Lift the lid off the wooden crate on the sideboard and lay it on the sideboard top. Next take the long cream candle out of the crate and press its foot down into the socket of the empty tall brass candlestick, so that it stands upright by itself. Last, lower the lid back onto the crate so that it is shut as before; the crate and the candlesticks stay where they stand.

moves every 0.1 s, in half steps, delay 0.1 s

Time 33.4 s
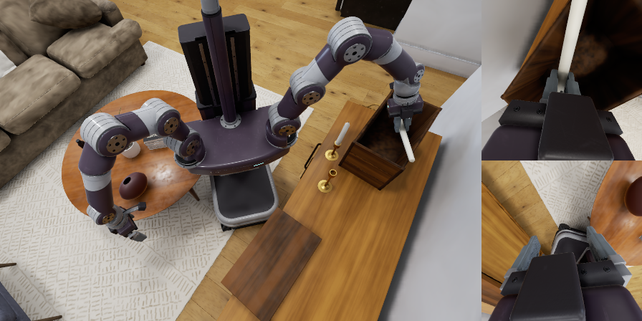C561 R377727300499600501435499576094e400616336 L631692379530591473406533508019e554604392

L472478449490470484500
L469480449487470484500
L466484452487470484500
L465486456487472484500
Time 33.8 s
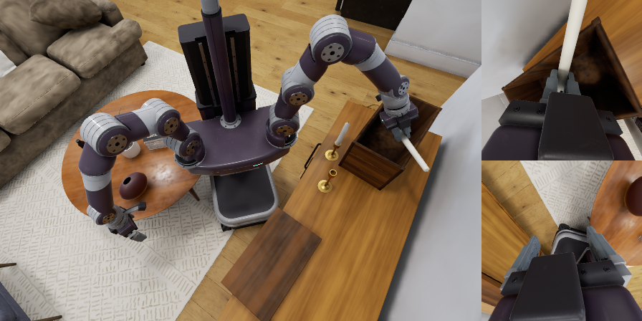C561 R377727301499600501435499576094e400616336 L625687365549584476413545479019e537598386

L465486459483474483500
L464486460482476481500
L465484464482476481500
L466486469483478483500
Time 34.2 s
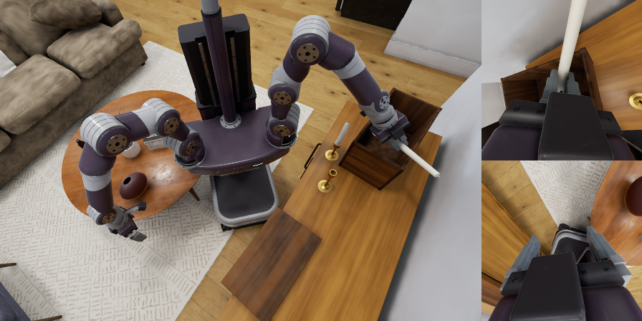C561 R377727301499600501435499576094e400616336 L619683356564574478425552459019e527597386

L469490474483480483500
Re517494497 L472492477483482483500e510506493
L470484476482484481500e516496490
L471462473476482476500e509494492
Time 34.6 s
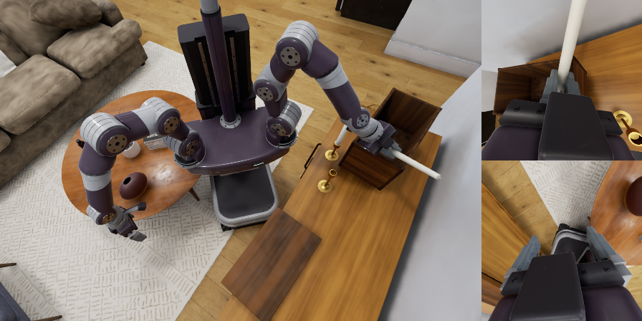C561 R377727301499600501435499576094e400616336 L613683349574564481439554442019e520600387

L466464477475480474500
L466468480475478474500
L465478484475478474500
L460486488473480476500
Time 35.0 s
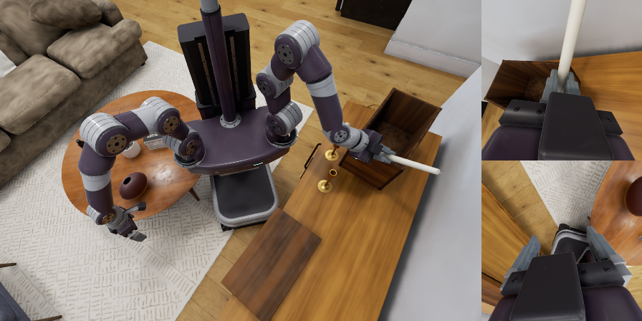C561 R377727301499600501435499576094e400616336 L605681344586549486458552425019e520600387

L458490491473480476500
L455496497475478477500
L453504501475480480500
L450516504476480481500
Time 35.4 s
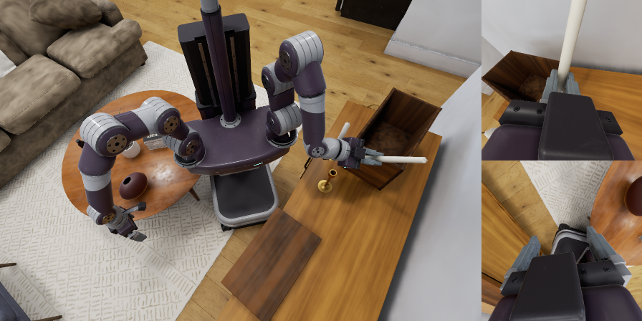C561 R377727301499600501435499576094e400616336 L596680342594532493480541411019e522602381

L450520507478480480500
L449520508478480480500
L446522511478480480500
L445522512479482481500
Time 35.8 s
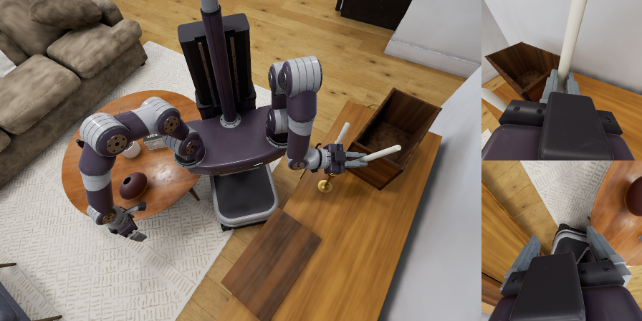C561 R377727300499600501435499576094e400616336 L585684344599517503499524403019e522609368

L446522514479482481500
L448524515479482481500
L453522512482484484500
L463518511486486489500
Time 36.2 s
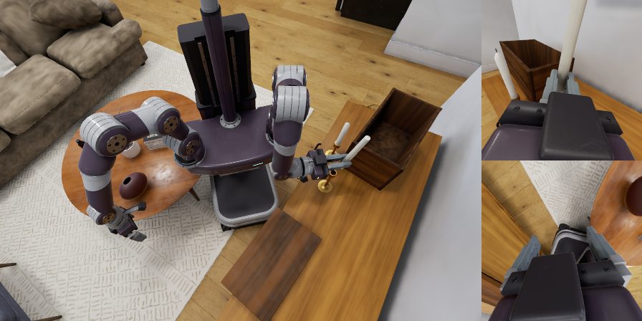C561 R377727300499600501435499576094e400616336 L574688346599504514514506401019e515618355

L473514510492490491500
hold
hold
hold
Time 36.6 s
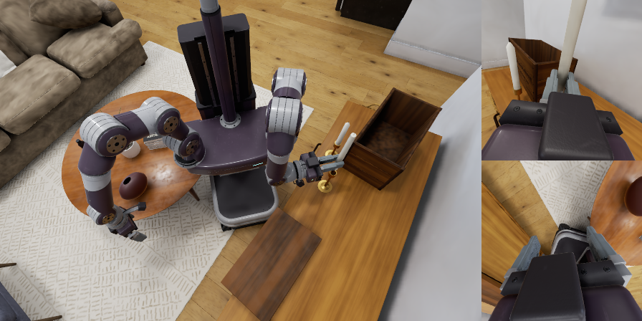C561 R377727300499600501435499576094e400616336 L570690347598499520520500402019e511623350

hold
L494502503
hold
L494504500
L494506497
L493508496
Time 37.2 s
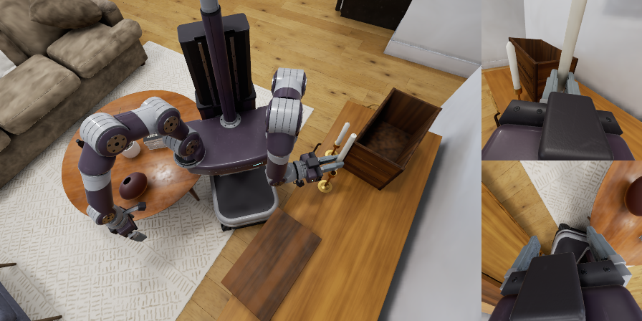C561 R377727301499600501435499576094e400616336 L570690347598500520520500402019e511624350

L493508496
L494508494
L494508494
hold
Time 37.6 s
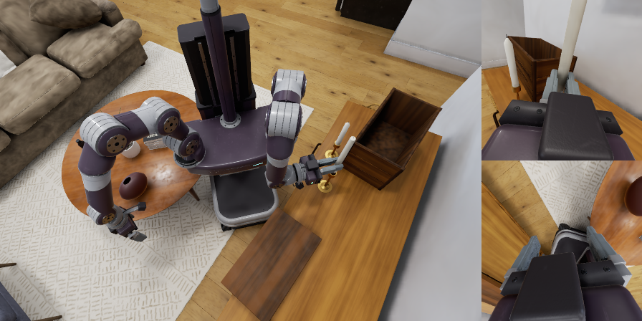C561 R377727301499600501435499576094e400616336 L570692345598500520520500402019e511625348

hold
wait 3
L494500500
hold
L493502501
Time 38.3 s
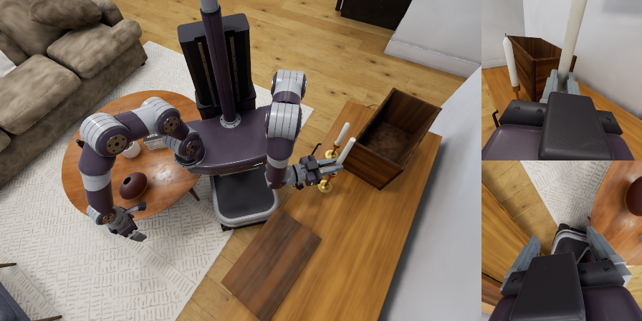C561 R377727300499600501435499576094e400616336 L570692345598500520520500402019e511625348

hold
hold
hold
L496504501
L496508501
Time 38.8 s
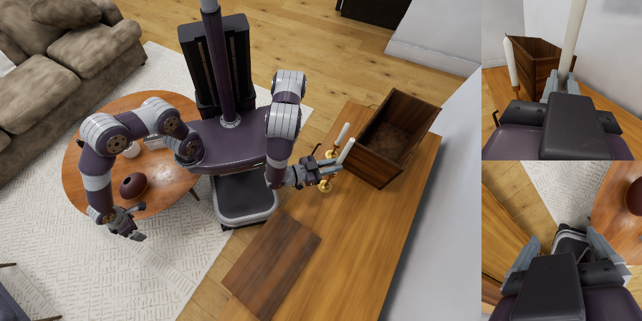C561 R377727301499600501435499576094e400616336 L569692345598500520520500402019e511626348

L497510503
L497510503
L496510501
L496508501
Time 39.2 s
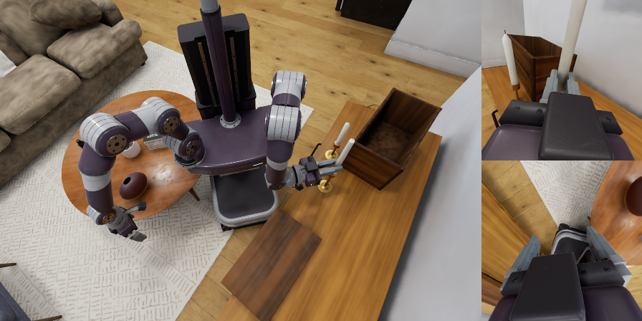C561 R377727300499600501435499576094e400616336 L570694345598500520520500402019e511627346

L496508501
L496508501
L494508503
L496512501499500501500
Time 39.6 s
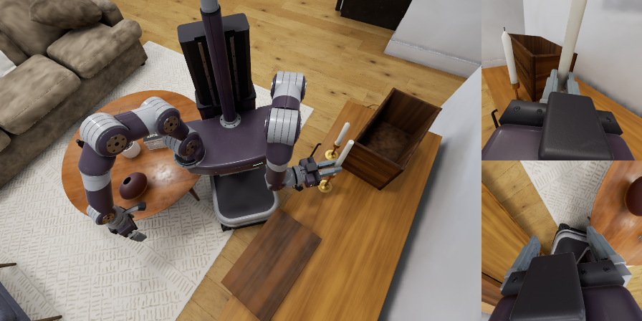C561 R377727301499600501435499576094e400616336 L569695345598499520520500402019e510629345

R499502501 L499500501
R499502501 L499500501500500503500
hold
hold
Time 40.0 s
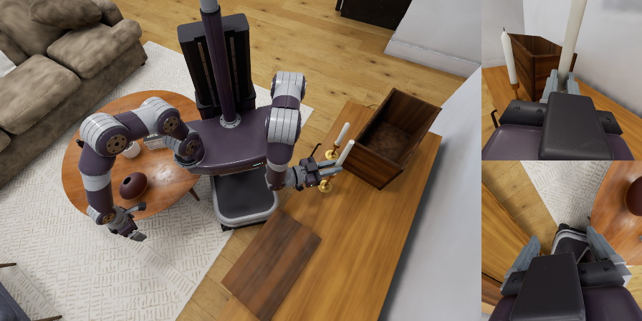C561 R377727301499600501435499576094e400616336 L570695345598499520520500402019e511628345

hold
L494502503
L494502500501500501500
L496506496508500503500
hold
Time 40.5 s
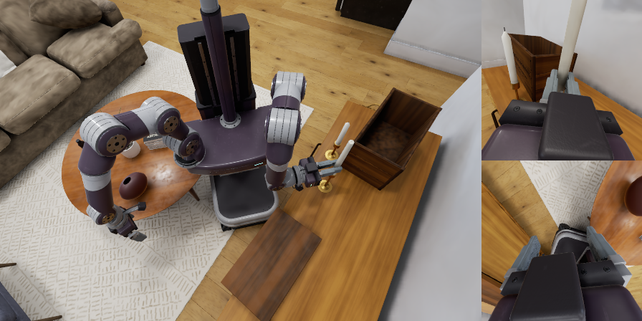C561 R377727301499600501435499576094e400616336 L570695345598500520520501402019e511628345

L494508506489500500500
L494508511480500497500
L497510500500500503500
L497510491515500507500
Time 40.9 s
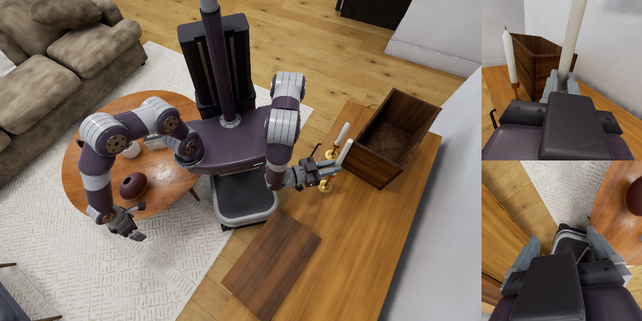C561 R377727301499600501435499576094e400616336 L569695345598498520520497402019e510629345

L496510501499500504500
L496508510483500500500
L497510500500500503500
L499510493514500506500
